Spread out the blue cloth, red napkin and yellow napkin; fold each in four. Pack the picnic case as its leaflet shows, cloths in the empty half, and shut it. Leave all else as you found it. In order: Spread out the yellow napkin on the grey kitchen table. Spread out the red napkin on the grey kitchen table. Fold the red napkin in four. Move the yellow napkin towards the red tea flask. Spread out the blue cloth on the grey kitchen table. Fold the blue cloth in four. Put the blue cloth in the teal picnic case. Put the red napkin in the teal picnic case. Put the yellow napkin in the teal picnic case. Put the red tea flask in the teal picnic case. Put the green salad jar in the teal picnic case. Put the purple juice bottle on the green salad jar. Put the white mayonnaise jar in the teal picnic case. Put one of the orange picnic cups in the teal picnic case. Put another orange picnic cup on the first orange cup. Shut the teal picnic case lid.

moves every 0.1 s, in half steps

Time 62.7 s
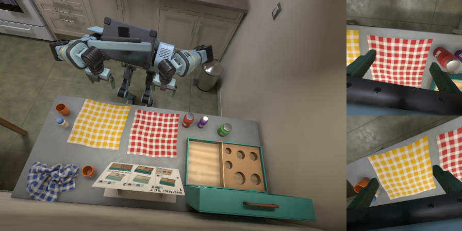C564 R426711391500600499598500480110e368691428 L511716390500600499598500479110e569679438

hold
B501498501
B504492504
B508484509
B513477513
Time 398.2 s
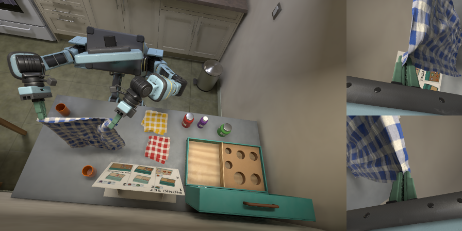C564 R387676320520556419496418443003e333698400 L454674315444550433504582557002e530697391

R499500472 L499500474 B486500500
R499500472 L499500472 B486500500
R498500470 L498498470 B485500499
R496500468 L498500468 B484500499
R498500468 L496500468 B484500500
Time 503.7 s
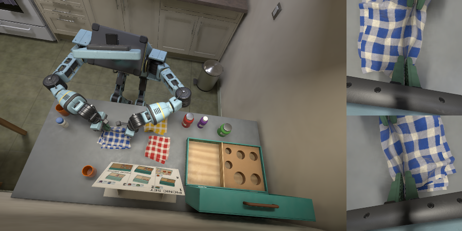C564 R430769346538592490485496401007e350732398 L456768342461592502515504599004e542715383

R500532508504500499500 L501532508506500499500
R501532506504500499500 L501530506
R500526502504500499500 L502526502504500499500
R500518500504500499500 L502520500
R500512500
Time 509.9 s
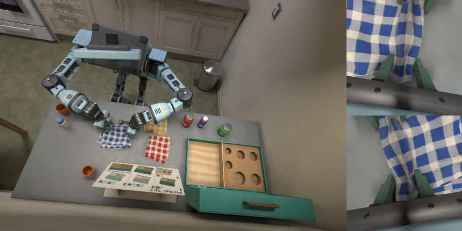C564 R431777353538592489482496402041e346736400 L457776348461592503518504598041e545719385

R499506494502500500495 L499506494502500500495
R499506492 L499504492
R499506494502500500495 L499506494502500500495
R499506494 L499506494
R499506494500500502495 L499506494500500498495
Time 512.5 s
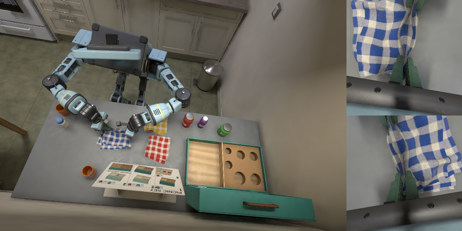C564 R430770347538592489483495402008e348733399 L456769342461592502518505598007e542717383

R497458496496500501500 L501458496496500501500
R498464498 L502466498
R498472498 L502472498
R500484498 L502484498
hold
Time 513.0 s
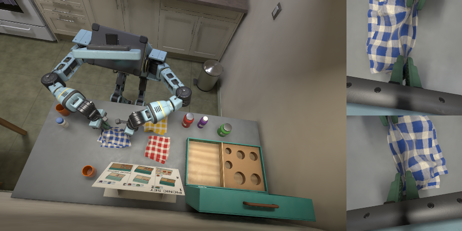C564 R430763346538592487483493402008e349729399 L456762342460592501518507598007e542714384

hold
hold
R498494498498502500500 L500494498498500500500
R497486496 L499484496
R497470493496502503500 L500470490496502501500
R498458488494502503500 L499458484494502501500
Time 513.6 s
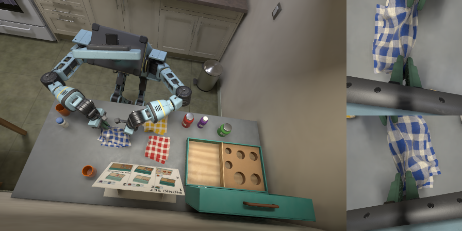C564 R430758345537592484482491402008e349727399 L456757340460592499518509598007e542713384

R497450484492502501500 L499450482492502501500
R495450485492504501500 L496446480492504501500e488472502
R491448483492504501500 L492448479492504500500e484476499
R486450482492504501500 L485450476492504500500e479480496
R480454479492506501500 L479456474490506502500e472482491
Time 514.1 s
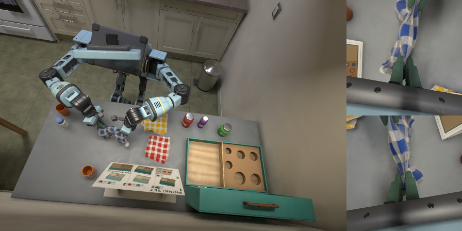C564 R428745341535591477479484404008e351719399 L453743335459591494521517596007e538707384

R473458477491506504500 L472458471491508504500
R467462476491508504500 L468464469490506502500
R465462476491508504500 L465464468490506502500
R465462476490508502500 L463462468490508502500
R465462474490508502500 L466464470490508502500
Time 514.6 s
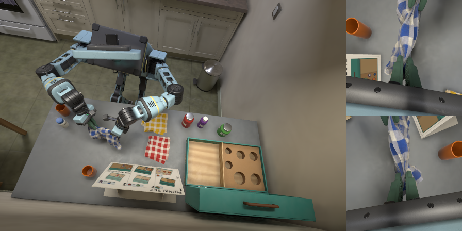C564 R419735334531589467473475407008e349713401 L444733327456589489528525593007e527703380

R465464476490506502500 L468466469490506502500
R470468479491506504500 L470468471491506504500
R477476484 L478476480
R486484490496504501500 L488486488496502501500
R493492495 L495494493
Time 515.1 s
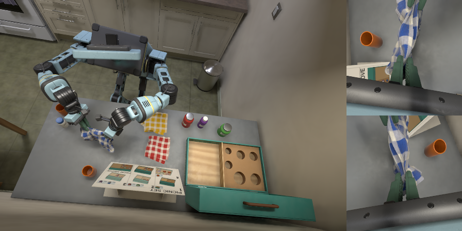C564 R413728330528587460469469410008e348710403 L438727321454588486531531590007e518701378

hold
R500500500 L502500500
hold
hold
hold
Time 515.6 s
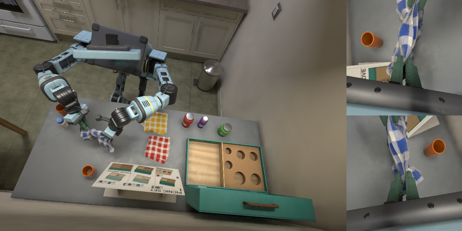C564 R413728330528587460469469410008e348710403 L438727321454587486531531590007e518701378

hold
hold
hold
hold
hold
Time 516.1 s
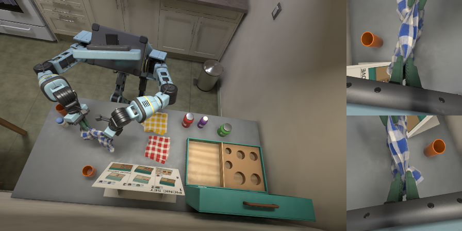C564 R413728330528587460469469410008e348710403 L438727321454587486531531590007e518701378

hold
hold
hold
hold
hold
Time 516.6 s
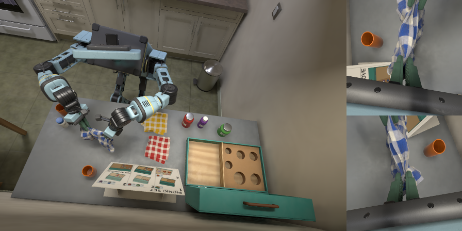C564 R413728330528587460469469410008e348710403 L438727321454587486531531590007e518701378

hold
hold
hold
hold
hold
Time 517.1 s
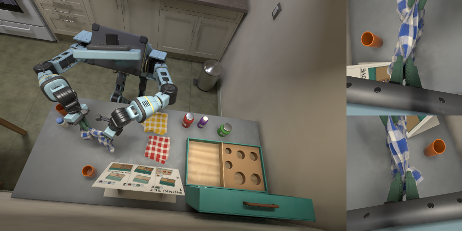C564 R413728330528587460469469410008e348710403 L438727321454587486531531590007e518701378

hold
B500502501
B500505502
B501509503
B502512503
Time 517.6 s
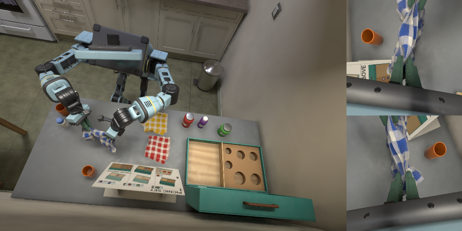C564 R416728329529587460469469410008e350710402 L441727321454587486530531590007e521701378

B503514504
B503516505
B503519506
B503522507
B503525508
